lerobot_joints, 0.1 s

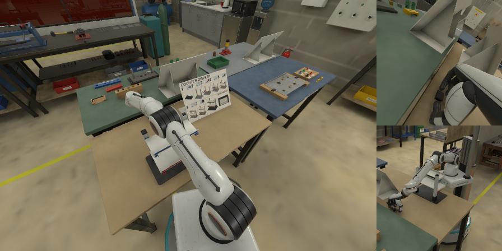R joints -28 66 49 -63 78 88, 809 247 1, 9 6 -99, 46 -89 -1, 21, tips 24 37 155, 24 96 157, 9 62 105, -14 57 93, -30 56 84. Torso joints 493. Base. Head -11 49. Camera 19 143 756, 64 -13 -76, -20 -98 0
{"j1.pos": -27.8, "j2.pos": 65.6, "j3.pos": 48.6, "j4.pos": -62.6, "j5.pos": 78.3, "j6.pos": 87.6, "grip.pos": 15, "thumb_x.pos": 24.5, "thumb_y.pos": 37.1, "thumb_z.pos": 155.1, "index_x.pos": 24.1, "index_y.pos": 96.1, "index_z.pos": 156.8, "middle_x.pos": 8.9, "middle_y.pos": 62.0, "middle_z.pos": 105.3, "ring_x.pos": -13.9, "ring_y.pos": 56.8, "ring_z.pos": 93.4, "little_x.pos": -30.2, "little_y.pos": 55.6, "little_z.pos": 84.5, "t1.pos": 492.8, "forward.pos": 0.0, "left.pos": 0.0, "turn_left.pos": 0.0, "pan.pos": -11.4, "tilt.pos": 49.3}

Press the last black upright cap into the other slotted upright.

{"j1.pos": -27.8, "j2.pos": 65.7, "j3.pos": 48.5, "j4.pos": -62.6, "j5.pos": 78.4, "j6.pos": 87.5, "grip.pos": 12, "thumb_x.pos": 24.5, "thumb_y.pos": 41.1, "thumb_z.pos": 155.1, "index_x.pos": 24.1, "index_y.pos": 93.1, "index_z.pos": 156.8, "middle_x.pos": 8.8, "middle_y.pos": 62.3, "middle_z.pos": 105.0, "ring_x.pos": -14.0, "ring_y.pos": 56.3, "ring_z.pos": 93.5, "little_x.pos": -29.9, "little_y.pos": 55.6, "little_z.pos": 84.5, "t1.pos": 492.8, "forward.pos": -0.2, "left.pos": 0.1, "turn_left.pos": 0.0, "pan.pos": -11.4, "tilt.pos": 49.3}
